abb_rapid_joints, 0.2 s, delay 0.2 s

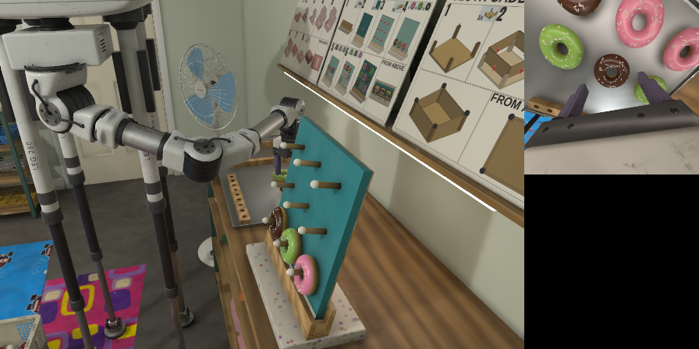R joints -63 70 -75 76 -113 99 2, 138 596 872, 0 0 -100, 74 67 -1, 89. Torso joints 689. Base. Camera 1241 321 1430, -89 15 -44, 17 98 -2
MoveAbsJ [-62.6,69.7,-74.9,76.4,-113.2,98.9,2.3], vmax, fine, tool0;
g_MoveTo 89.0;
Set_torso [688.9];
Set_base [0.0,0.0,0.0];

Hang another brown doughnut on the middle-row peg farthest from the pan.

MoveAbsJ [-63.1,69.6,-75.1,75.4,-113.4,98.3,1.9], vmax, fine, tool0;
Set_base [0.1,0.0,0.0];
